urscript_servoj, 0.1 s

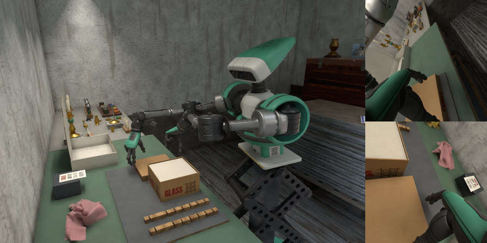R joints 73 36 -61 66 78 -75 -29, 610 -211 83, -15 -19 -97, 59 77 -25, 96, tips 15 -10 124, 24 103 125, 6 103 125, -10 40 66, -21 40 59. L joints 95 -1 -99 94 53 -59 44, 414 -217 114, 19 10 -98, -51 86 -1, 95, tips 15 9 124, 24 -102 126, 6 -102 125, -10 -40 66, -21 -39 60. Torso joints 249. Base. Camera 610 1021 651, -19 -94 -29, -98 20 -2
servoj([1.2792, 0.6305, -1.0642, 1.1540, 1.3624, -1.3115, -0.5146]) # right
rq_move(0) # right
set_thumb([0.015, -0.010, 0.124]) # right
set_index([0.024, 0.103, 0.125]) # right
set_middle([0.006, 0.103, 0.125]) # right
set_ring([-0.010, 0.040, 0.066]) # right
set_little([-0.021, 0.040, 0.059]) # right
servoj([1.6640, -0.0141, -1.7204, 1.6399, 0.9229, -1.0384, 0.7656]) # left
rq_move(2) # left
set_thumb([0.015, 0.009, 0.124]) # left
set_index([0.024, -0.102, 0.126]) # left
set_middle([0.006, -0.102, 0.125]) # left
set_ring([-0.010, -0.040, 0.066]) # left
set_little([-0.021, -0.039, 0.060]) # left
set_torso([0.249])
set_base([0.000, 0.000, 0.0000])

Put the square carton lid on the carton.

rq_move(1) # right
set_thumb([0.015, -0.009, 0.124]) # right
set_index([0.024, 0.103, 0.126]) # right
set_little([-0.021, 0.039, 0.059]) # right
servoj([1.6367, -0.0177, -1.7498, 1.5903, 0.9771, -0.9012, 0.5329]) # left
rq_move(3) # left
set_little([-0.021, -0.040, 0.059]) # left
set_base([0.000, 0.000, -0.0002])
